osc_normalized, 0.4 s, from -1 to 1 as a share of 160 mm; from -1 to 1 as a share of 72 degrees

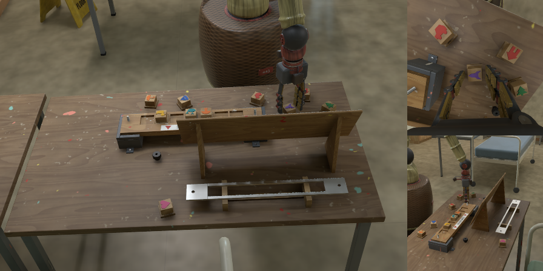R 467 -38 39, -1 0 -100, -3 100 0, 56. Base. Camera 1591 -682 1160, -69 20 -70, 34 94 -7

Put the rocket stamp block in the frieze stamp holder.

[-0.003, -0.001, -0.022, 0.000, 0.000, 0.000, 0.39, 0.000, 0.000, 0.000]
